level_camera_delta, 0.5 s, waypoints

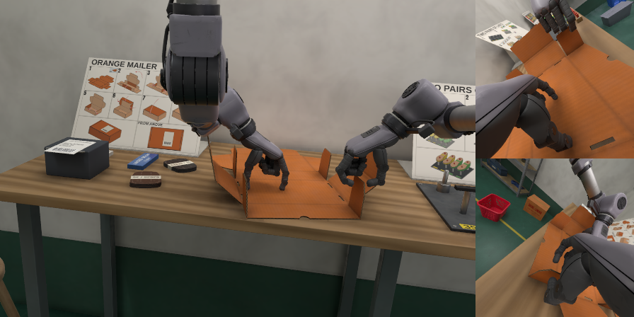R 286 305 843, 0 100 0, -100 0 6, 16, tips 16 25 109, 23 68 110, 5 44 74, -11 40 66, -27 38 60. L 90 355 955, 1 100 0, -98 0 -19, 50, tips 17 -1 124, 24 -89 125, 5 -44 70, -11 -41 62, -27 -38 56. Base. Camera 371, 2 29 96, 100 -6 0

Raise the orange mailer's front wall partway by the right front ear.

R500513500500500500494t500504500i500494500m500500500r500500500l500500501 L498514497501500501496t498496501i500501501m500500502r500500502l500500500 B500500500
